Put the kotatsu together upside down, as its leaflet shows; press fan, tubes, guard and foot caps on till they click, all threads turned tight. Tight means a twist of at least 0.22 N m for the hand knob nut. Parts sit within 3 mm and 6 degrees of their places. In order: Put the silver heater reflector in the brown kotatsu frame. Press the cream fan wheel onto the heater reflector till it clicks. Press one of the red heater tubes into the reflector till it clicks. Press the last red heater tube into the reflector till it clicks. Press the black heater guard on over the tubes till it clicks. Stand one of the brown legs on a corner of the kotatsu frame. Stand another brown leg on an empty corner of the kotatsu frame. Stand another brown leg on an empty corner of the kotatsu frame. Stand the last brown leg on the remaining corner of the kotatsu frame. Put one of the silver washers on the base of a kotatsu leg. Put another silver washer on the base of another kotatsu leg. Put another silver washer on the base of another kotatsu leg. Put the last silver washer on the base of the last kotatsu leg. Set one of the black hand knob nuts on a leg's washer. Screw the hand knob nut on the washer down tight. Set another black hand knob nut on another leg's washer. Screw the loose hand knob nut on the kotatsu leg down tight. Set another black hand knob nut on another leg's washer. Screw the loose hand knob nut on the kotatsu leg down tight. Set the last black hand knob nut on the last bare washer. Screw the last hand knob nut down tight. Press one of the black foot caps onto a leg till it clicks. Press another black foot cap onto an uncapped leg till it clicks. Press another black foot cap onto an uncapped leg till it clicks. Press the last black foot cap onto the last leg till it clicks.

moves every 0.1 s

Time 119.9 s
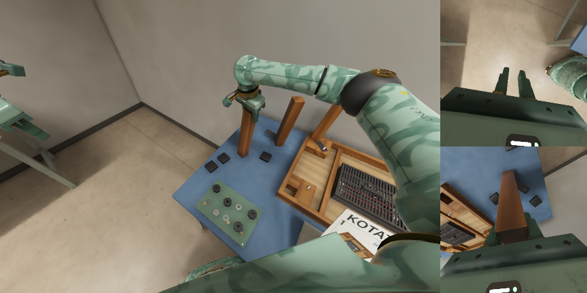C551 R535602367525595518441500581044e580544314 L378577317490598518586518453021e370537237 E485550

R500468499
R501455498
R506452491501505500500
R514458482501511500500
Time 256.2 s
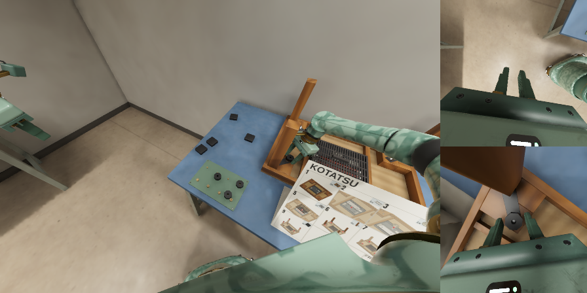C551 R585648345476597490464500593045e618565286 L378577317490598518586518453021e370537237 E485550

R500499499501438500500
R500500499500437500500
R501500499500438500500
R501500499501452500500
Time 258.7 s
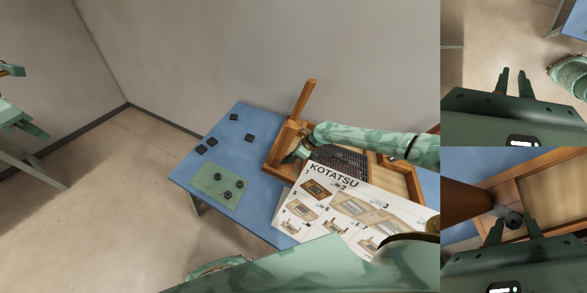C551 R585648345479597514554499584045e624560280 L378577317490598518586518453021e370537237 E485550

R498499499499438501500
R499499499500438500500
R499500499501438500500e481509519
R500500498501438500500
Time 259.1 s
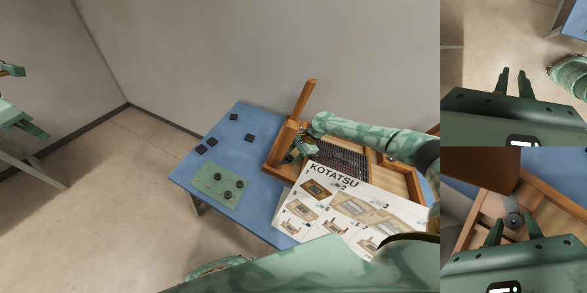C551 R585648345476597492468500595045e618565286 L378577317490598518586518453021e370537237 E485550

R501499499500438500500
R501500499500437500500
R501500499500440500500
R501499499500461500500
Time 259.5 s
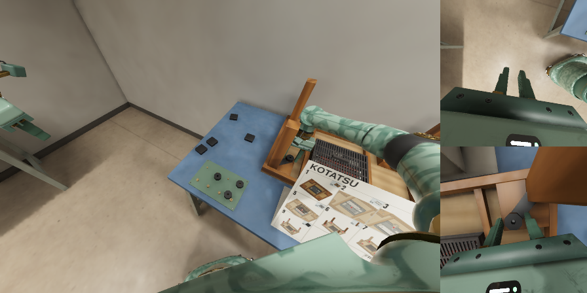C551 R585648345491597476406500535045e609568293 L378577317490598518586518453021e370537237 E485550

R500499500500486500484
R500500500500519500500
R499500500500546500500e514493492
R499500500500561499500
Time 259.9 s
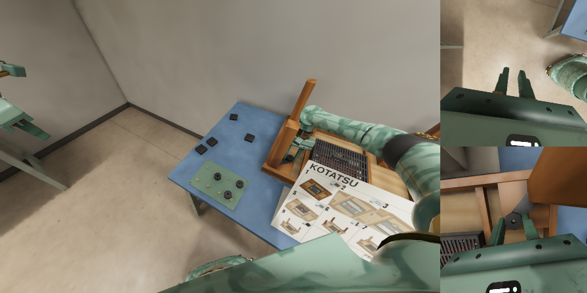C551 R585648345487597478414500550035e611568292 L378577317490598518586518453021e370537237 E485550

R499500501500563499500
R499500501500563499490
R500500501499563500500
R500500501499562500500
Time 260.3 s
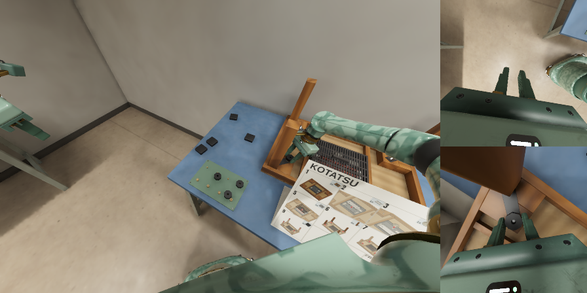C551 R585648345475597497486500599035e619564285 L378577317490598518586518453021e370537237 E485550

R500500501499562500500
R501500501499561500500
R501501500499559500500
R500500500499540500500
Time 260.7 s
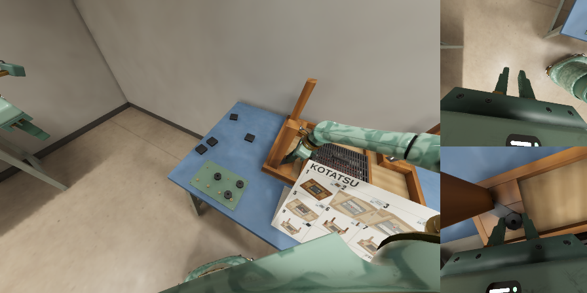C551 R585648346482597517566499575035e625560279 L378577317490598518586518453021e370537237 E485550

R500500500499517501510
R500500499499485500500
R500500499499458500500e495501507
R500500499500443500500
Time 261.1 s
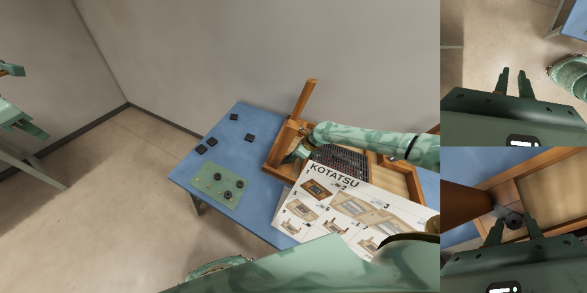C551 R585648345480597514557500582045e624560280 L378577317490598518586518453021e370537237 E485550

R499500499500439501500
R499500498500438501500
R499499499500437501500
R500499499500437500500
